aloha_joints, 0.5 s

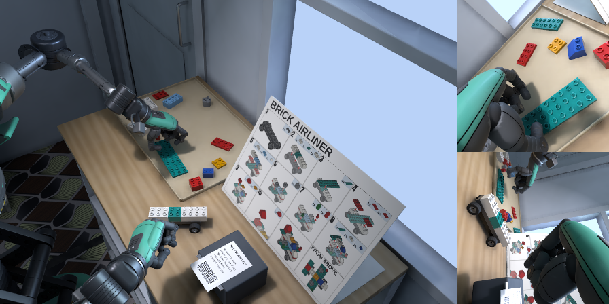R joints 50 60 -34 116 104 -45 -74, 534 -113 963, 61 35 -71, -14 93 34, 0, tips 21 44 80, 17 48 125, 6 44 75, -10 40 66, -22 39 60. L joints 92 75 -86 127 50 -77 76, 499 282 875, -1 0 -100, -94 -35 1, 23, tips 16 -21 107, 17 -73 107, 6 -44 74, -10 -40 66, -22 -39 60. Torso joints 186. Base. Camera 622 -628 1717, 4 72 -69, 100 -6 0
[1.614, 1.317, -1.495, 2.208, 0.877, -1.349, 1.333, 0.24, 0.016, -0.021, 0.107, 0.017, -0.073, 0.107, 0.006, -0.044, 0.074, -0.010, -0.040, 0.066, -0.022, -0.039, 0.060, 0.869, 1.053, -0.591, 2.025, 1.810, -0.777, -1.287, 0.00, 0.021, 0.044, 0.080, 0.017, 0.048, 0.125, 0.006, 0.044, 0.075, -0.010, 0.040, 0.066, -0.022, 0.039, 0.060, 0.186, 0.000, 0.000, 0.000]

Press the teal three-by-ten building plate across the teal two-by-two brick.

[1.586, 1.282, -1.506, 2.196, 0.832, -1.393, 1.434, 0.24, 0.016, -0.021, 0.106, 0.017, -0.074, 0.107, 0.006, -0.044, 0.073, -0.010, -0.041, 0.066, -0.021, -0.039, 0.060, 0.868, 1.052, -0.592, 2.024, 1.810, -0.777, -1.289, 0.00, 0.021, 0.044, 0.080, 0.017, 0.048, 0.125, 0.006, 0.044, 0.075, -0.010, 0.040, 0.066, -0.022, 0.039, 0.060, 0.186, 0.000, 0.000, 0.000]
